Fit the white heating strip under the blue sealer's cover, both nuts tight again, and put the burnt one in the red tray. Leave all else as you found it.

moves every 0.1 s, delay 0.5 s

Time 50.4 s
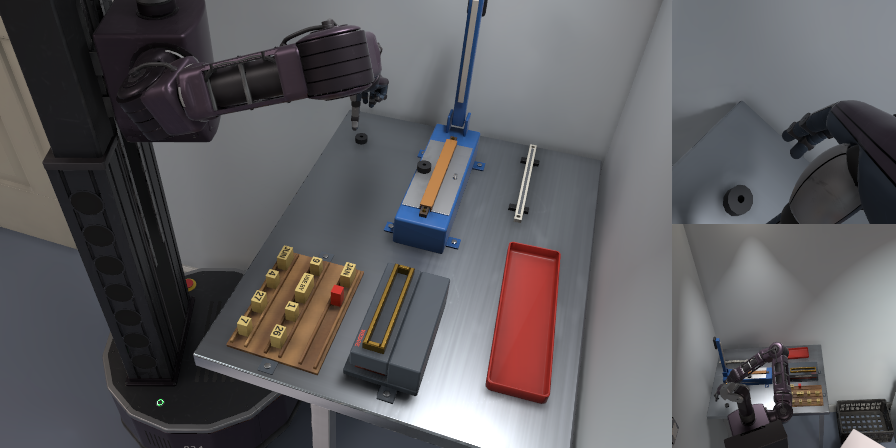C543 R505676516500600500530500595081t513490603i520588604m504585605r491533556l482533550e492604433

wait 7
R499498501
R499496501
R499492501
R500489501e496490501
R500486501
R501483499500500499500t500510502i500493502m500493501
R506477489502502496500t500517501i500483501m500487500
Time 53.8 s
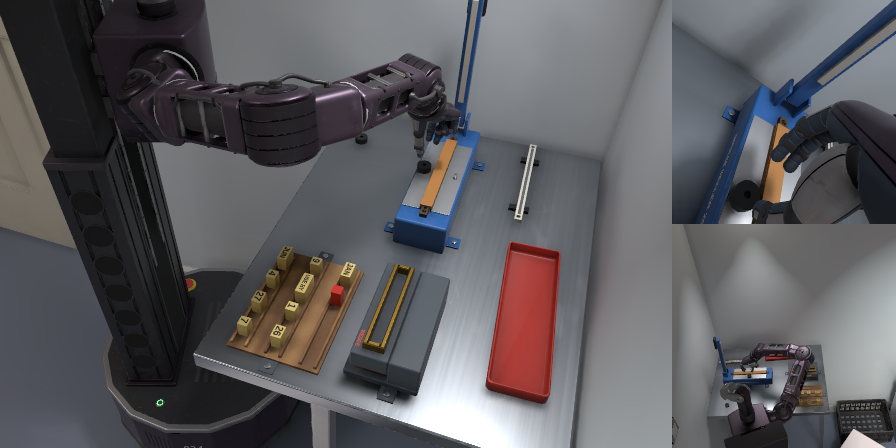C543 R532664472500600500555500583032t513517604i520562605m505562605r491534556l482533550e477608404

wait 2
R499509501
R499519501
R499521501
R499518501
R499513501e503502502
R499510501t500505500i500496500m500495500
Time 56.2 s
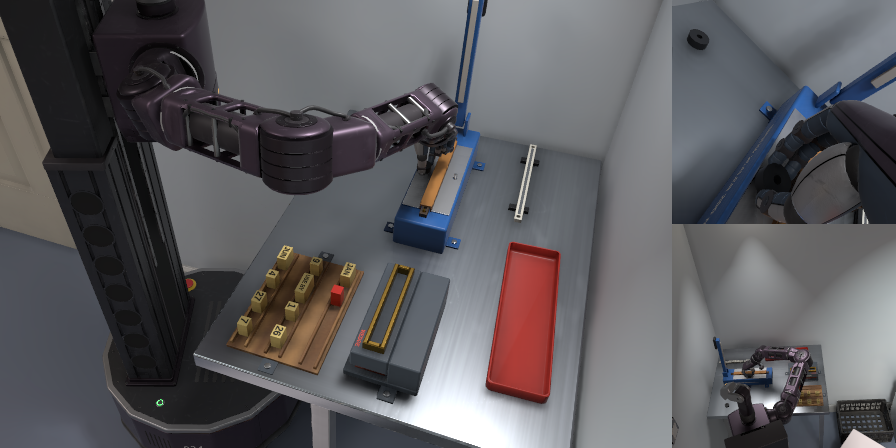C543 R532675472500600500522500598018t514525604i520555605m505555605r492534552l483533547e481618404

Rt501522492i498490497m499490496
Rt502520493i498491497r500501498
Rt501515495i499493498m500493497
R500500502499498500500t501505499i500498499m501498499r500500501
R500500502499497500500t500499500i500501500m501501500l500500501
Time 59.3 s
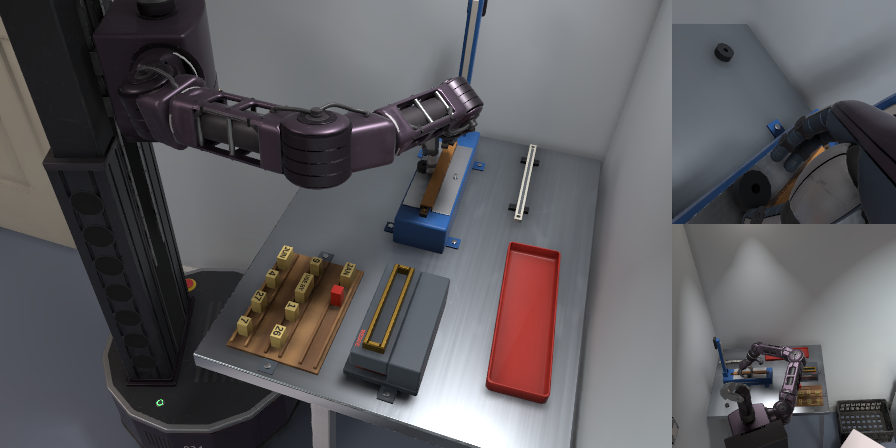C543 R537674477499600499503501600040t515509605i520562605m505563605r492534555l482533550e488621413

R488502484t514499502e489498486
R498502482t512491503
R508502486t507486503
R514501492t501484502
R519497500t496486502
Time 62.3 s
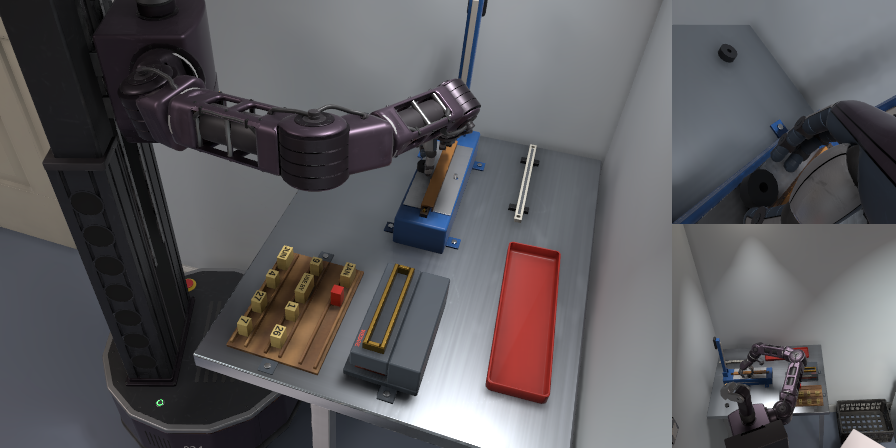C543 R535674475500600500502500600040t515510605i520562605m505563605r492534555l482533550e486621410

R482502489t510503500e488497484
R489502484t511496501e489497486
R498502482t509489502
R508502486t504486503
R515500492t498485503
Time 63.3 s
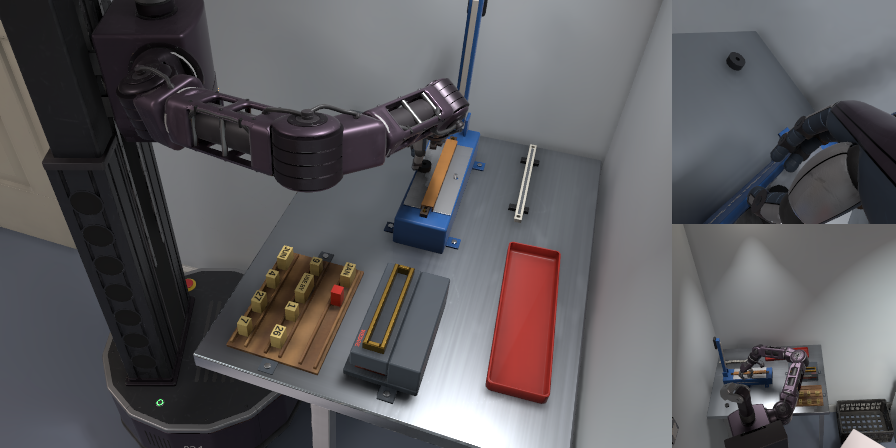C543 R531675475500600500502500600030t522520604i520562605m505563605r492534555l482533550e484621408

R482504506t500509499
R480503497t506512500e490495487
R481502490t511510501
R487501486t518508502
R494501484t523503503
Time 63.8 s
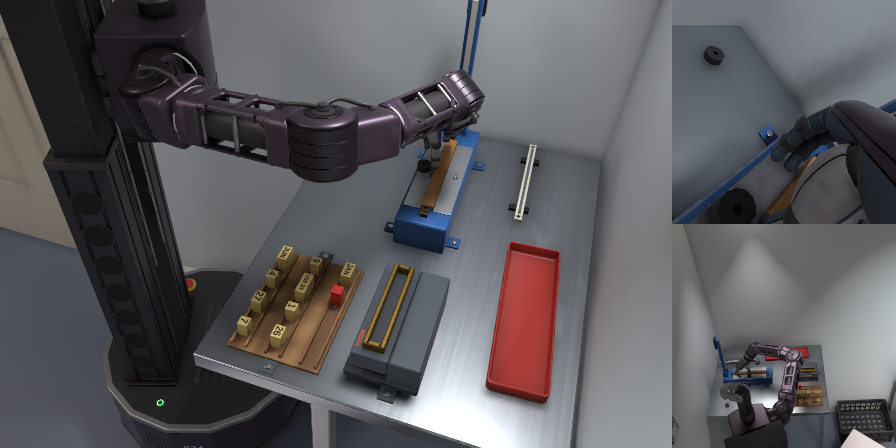C543 R535674481500600500502500600044t507506604i520562605m505563605r492534555l482533550e489621414

R500501487t525497503
R505500491t526491504
R510497497t527485504
R513494502t527482503
R510495507t522481501
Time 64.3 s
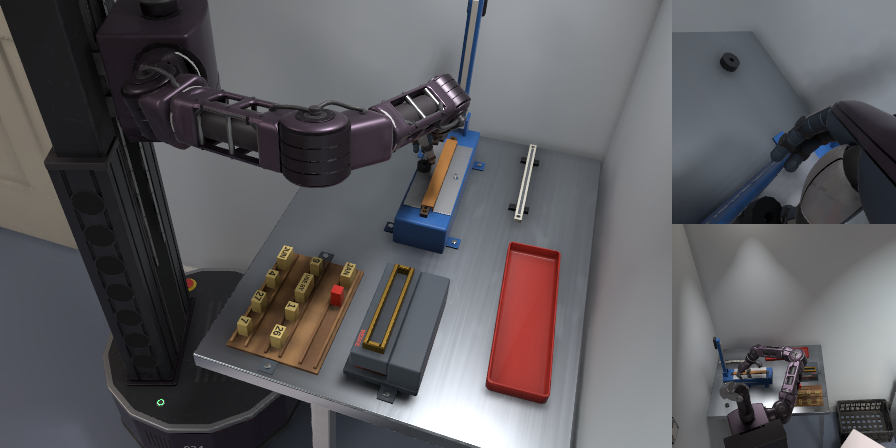C543 R532675477501600500501500600021t497529600i520562605m505563605r492534555l482533550e485620409

R504497510t516484500
R500499508t511489499
hold
Rt508497499
Rt506499500
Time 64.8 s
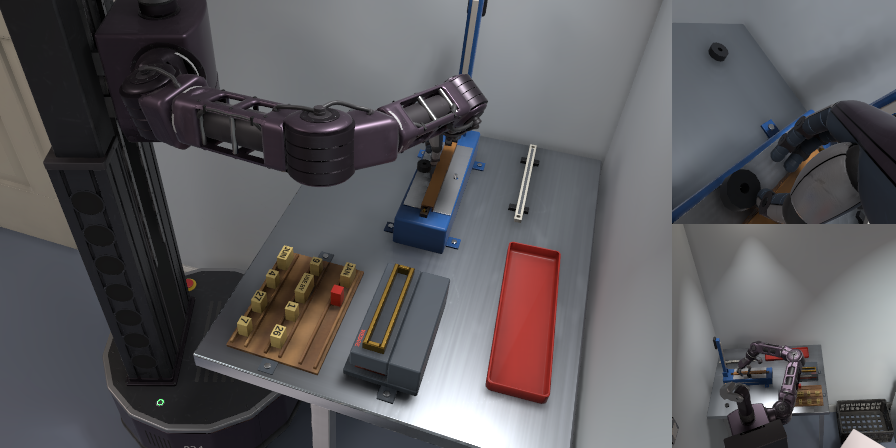C543 R537673477500600500502500600027t518522604i520562605m505563605r492534555l482533550e487621412

Rt504501500
Rt503503500
Rt501504500
Rt500505501
R498500501t498506501
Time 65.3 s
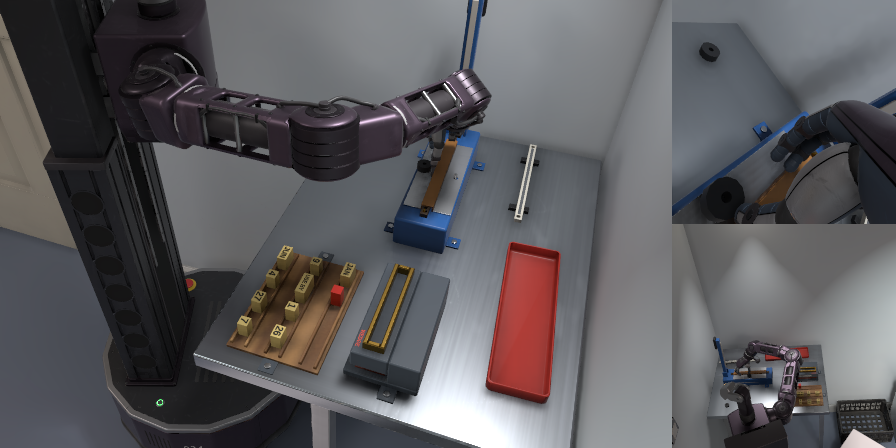C543 R538673479500600500502500600040t522509604i520562605m505563605r492534555l482533550e489621415

Rt497507500
R498501502t495507500
R494503506t495506499
R489506509t495502499
R485505507t497499499e496496495
R482504502t499498500
R481502495
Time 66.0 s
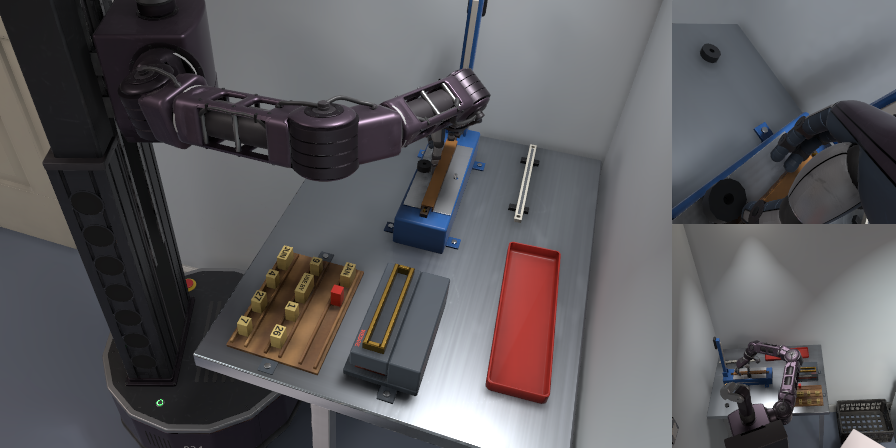C543 R538673479500600500502500600034t517516605i520562605m505563605r492534555l482533550e489621415

R483502489t505495501
R491502483t506490502
R500502482t505486502
R510501486t500484502
R515499493t497488501
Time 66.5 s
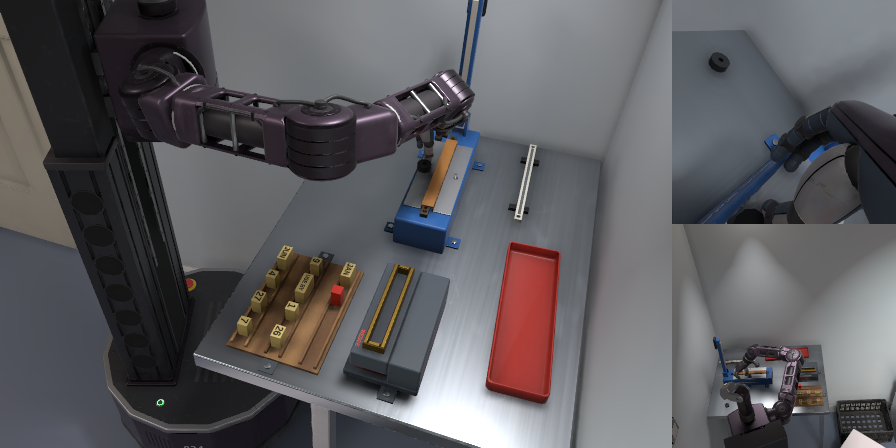C543 R531675481500600500502500600026t508524603i520562605m505563605r492534555l482533550e487620412

R518495502t496494500
R518492508t497503499
R513493512t498506499
R507496512e506495511
R502499508
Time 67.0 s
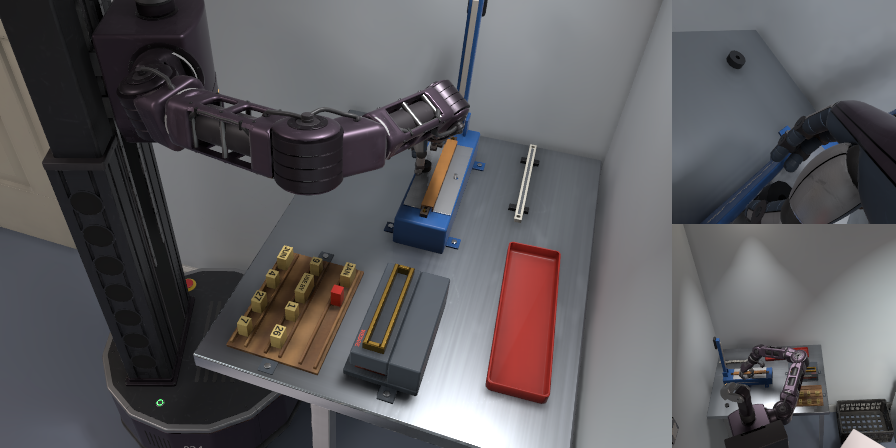C543 R532675474500600500503500600038t516511605i520562605m505563605r492534555l482533550e485622408

R499499504t500502500
hold
hold
hold
R495503506
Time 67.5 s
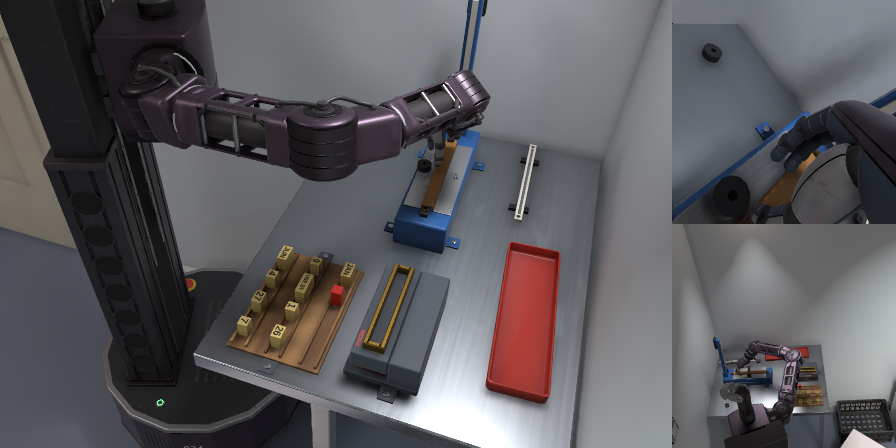C543 R538673479500600500502500600034t513515604i520562605m505563605r492534555l482533550e489621415

R490506509
R485506508
R482504502
R480502495t503499501
R482502489t506496501
R490502484t508491502
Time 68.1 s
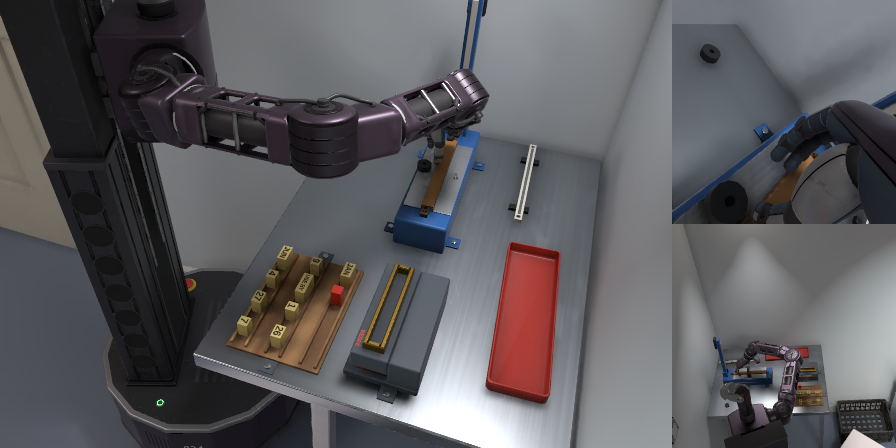C543 R537674480500600500502500600033t513516604i520562605m505563605r492534555l482533550e489621415

R500502482t506486502
R510502486t502485502
R515500493t498487501
R518495502t496493501e508498511
R517492508t496500500
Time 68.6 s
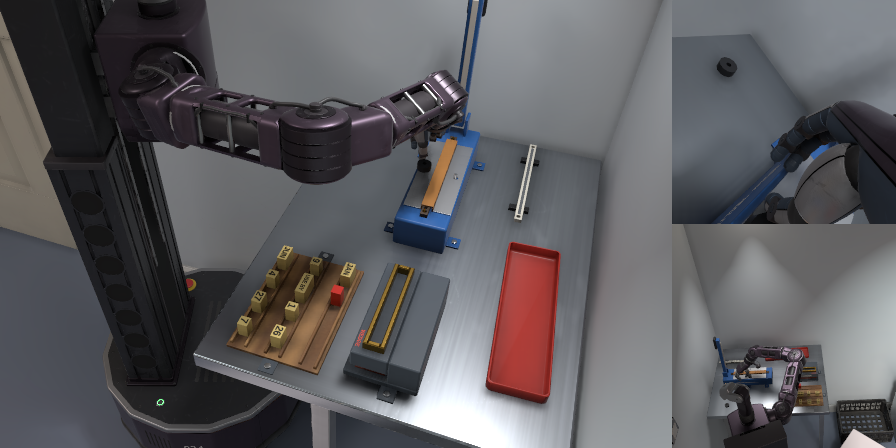C543 R529675480500600500502500600023t512527603i520562605m505563605r492534555l482533550e485620409

R508497517t497505500
R498504521t498507499
R491505514
R487504504t502507499
R486502498t504506500
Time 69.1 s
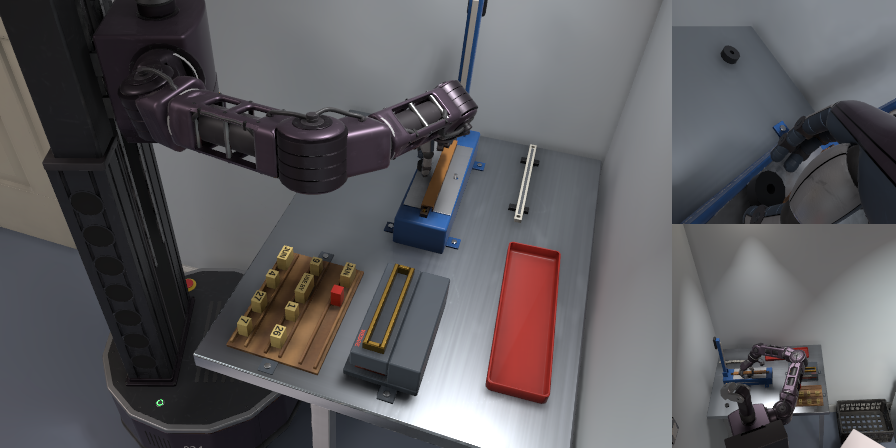C543 R535674475500600500502500600040t515509605i520562605m505563605r492534555l482533550e487621412

R484501497
R484501494t510499501
R487501490t509494502e491496489
R489499490t505492502
R490496493t501492501
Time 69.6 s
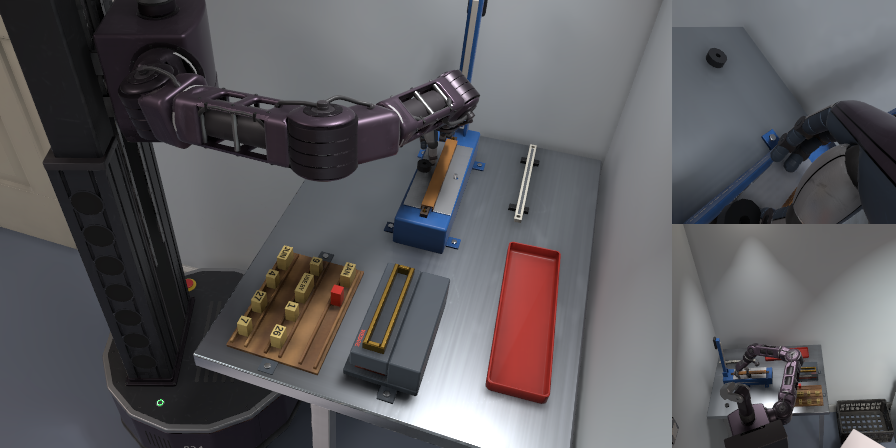C543 R534675481500600500502500600032t506518603i520562605m505563605r492534555l482533550e488621413

R495496490t498496500
R503497486t496499500
R511500487
R516502493t498505500i500496500m500495500
R512503498t499506500m500491501
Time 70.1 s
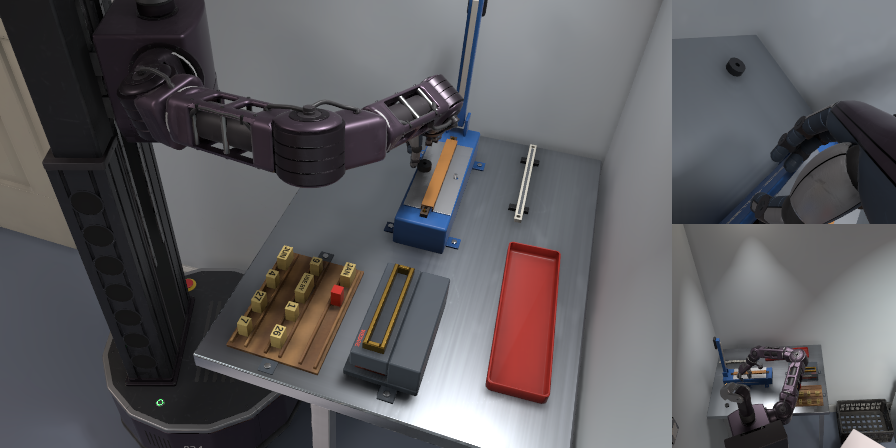C543 R527675477500600500502500600031t517518605i520562605m505563605r492534555l482533550e483619407

R504502500i500496500m500496500
Rt499505500i500496500m500495500
Rt500505500i500496500
R499500501t500500499i500498500m500499500
Rt501507498i499498499m500497498r500500499
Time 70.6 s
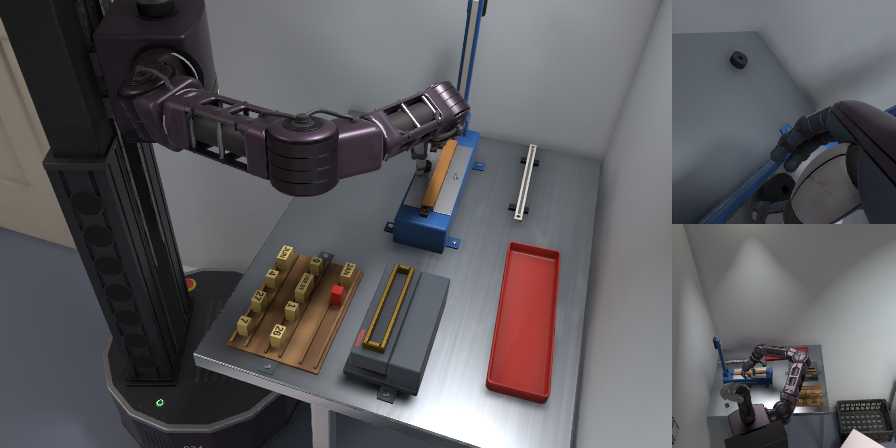C543 R531674472500600500503500600032t513517605i520561605m505562605r492534555l482533550e483621407

Rt502514495i499494498m500493497r500500498l500500498
R499499501t502520494i499492498m500491497r500500497
R499497501t502518494i499492498m500492497
R499494501i498491498m500491497r500500498l500500498
R499491501r500500498
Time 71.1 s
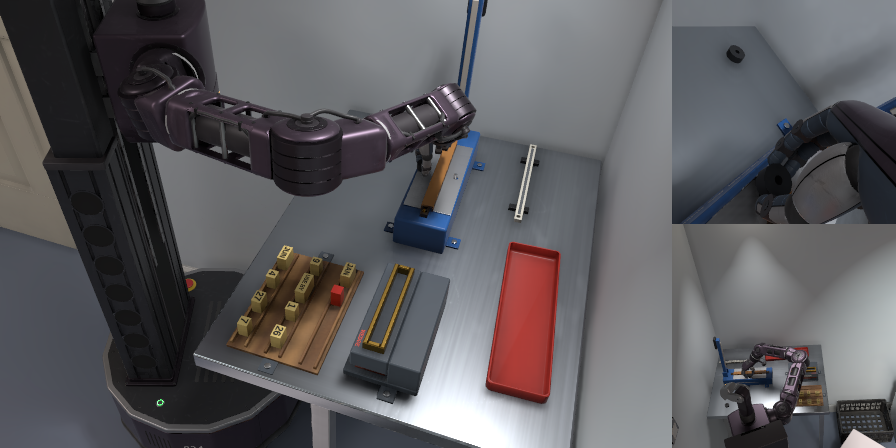C543 R532675472500600500502500600021t512522604i520556605m505556605r492534555l482533550e484621407

R499489501r500500498l501500498
R499488501t501517495r500500498l501501498
R497488500500501500500
R493488497500503500500r499500498l500500498
R483491490500508500500e481489482
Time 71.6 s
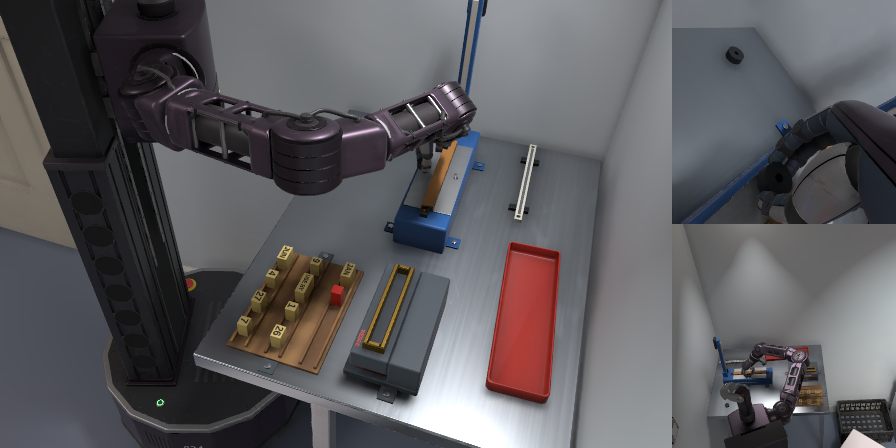C543 R532673472500600500502500600018t513525604i520556605m505555605r492534552l482533547e484621407

R469496480500514500500
R458499474500519500500i499491497r500501499l500501499
R454499472500521500500
R456506474500520500500
R461518478500518500500
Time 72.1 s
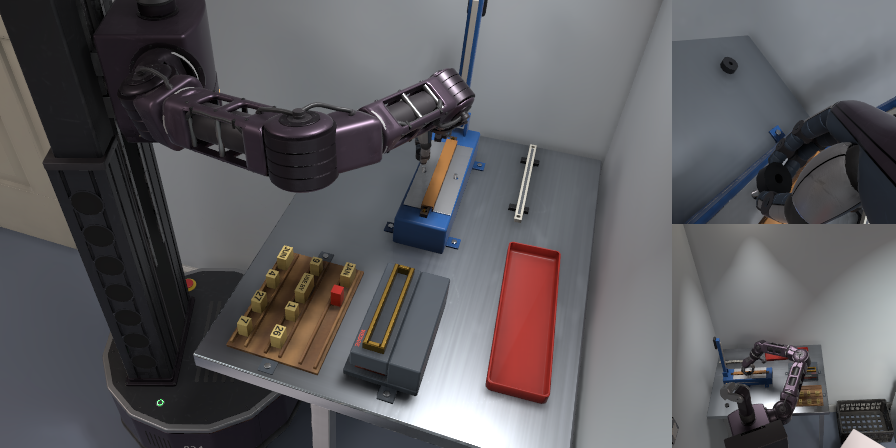C543 R529668470500600500508500600019t513524604i520556605m505555605r492533549l482534544e480617404

R472531485500513501500t500517494r500501499l500501499
R487542493
R497542499
R500532501
R500520501
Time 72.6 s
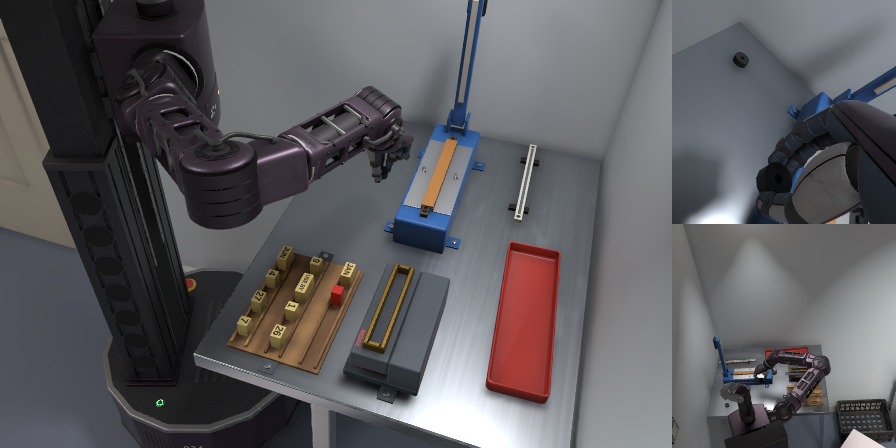C543 R508671456501600500541500591018t513524604i520556605m505555605r492534548l482535543e456619386

R499513500
R500509500
R500506501
hold
hold
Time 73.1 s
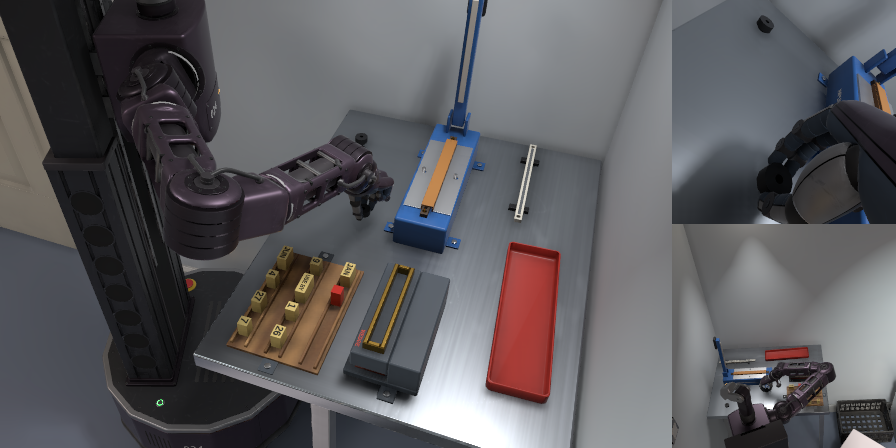C543 R504687454500600500546500589018t512524604i520556605m505555605r492535547l482536543e454625384

hold
R500500501
Rt501513496i499494498m499493497r500501500
Rt500504499i500498499m500498499
R499500501t500499500i500501500m500501500r500499500
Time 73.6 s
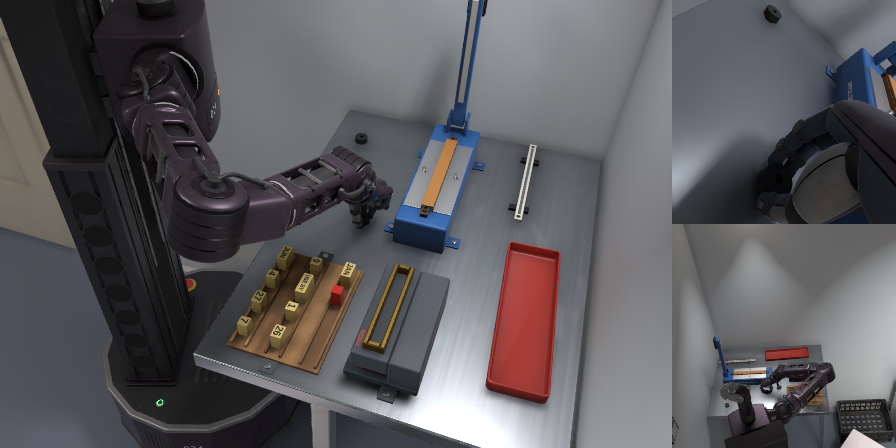C543 R504691454500600500546500589018t512524604i520556605m505555605r492535547l482536543e455627384

Rt500497500i500503500m501503500r500499500
Rt500495500i500505500m500505500
R500500501t500494500i500507500m500507500r500500503l500499503
Ri500503500m500505500r500499503l500499502
Rm500502500r500499506l501498505
R500499501t500499500l500499502
R499497501l501498503
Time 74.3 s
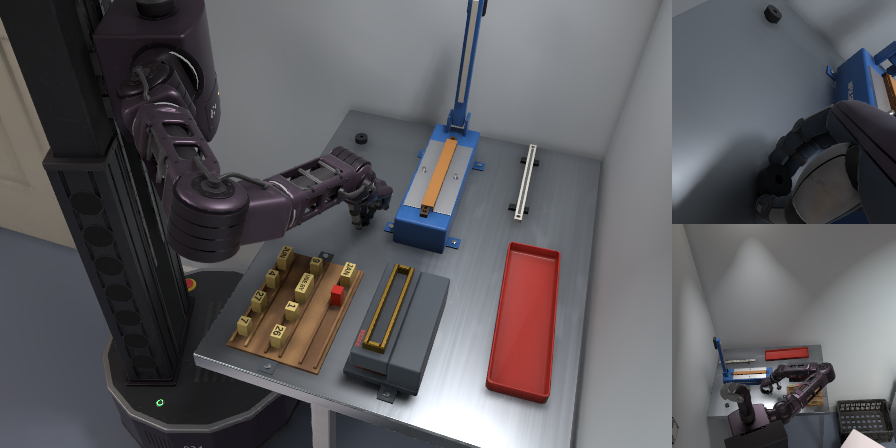C543 R504691454500600500546500589025t512521604i520559605m506558605r492535547l482536543e455627384

R499494501r500500502l500499502
R500490501
R500487501r500500502l500500501
R500485500l500500501
R500476501l500500501
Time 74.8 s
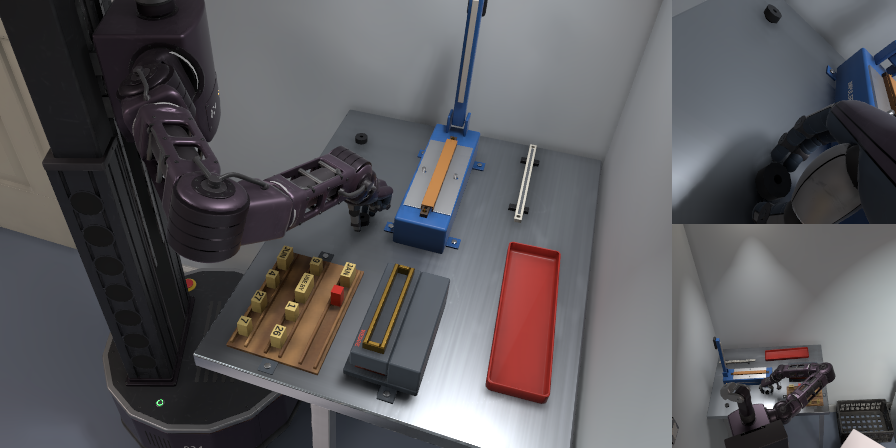C543 R504691454500600500546500589033t512516604i520562605m505562605r492534553l482533547e455627384

R500463501
R503456503500505500500t500502500m500499500
R509455506500513500500t501508499i499497500m500496499r500500499l500501499
R518466510499523500500t501502500i500500501m500499500r499500500l500500501e510480507
R527481513499532500500t501509499i499496500m500495499r500500498l500500499e520477513
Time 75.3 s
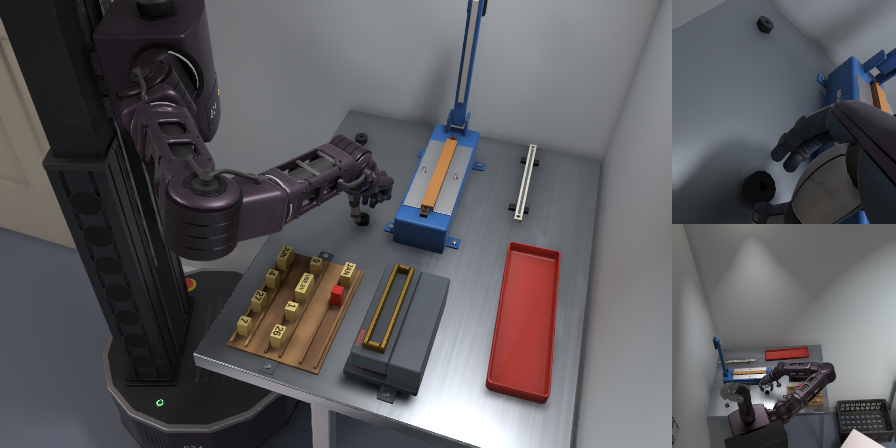C543 R505683454500600500546500589033t512516604i520562605m505562605r492534556l482532549e453625384

R532493515500537500500t500501500i500499500m500499500r500500501l500500501e527478518
R533498516500539500500t500509498i500495499m500495499r500500499l501500499e533480524
R533500516500540500500t499496501i501500500m500501501r500500501l501500501e536482528
R533500516500540499500e538483534
R533500516500541499500l500500501e539486539
